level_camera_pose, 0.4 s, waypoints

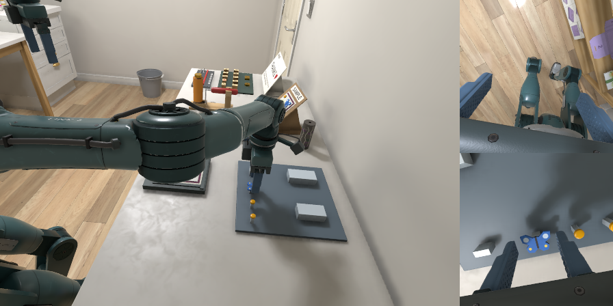R 103 471 512, -1 100 -1, -5 -1 -100, 50. L -493 243 730, 0 100 0, 76 0 -65, 110. Base. Camera 524, 4 60 80, 100 -7 0
R526618378499600499495499400050 L377561433500600500576500435110 B500500500

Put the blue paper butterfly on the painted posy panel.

R526621378500600499496499400050
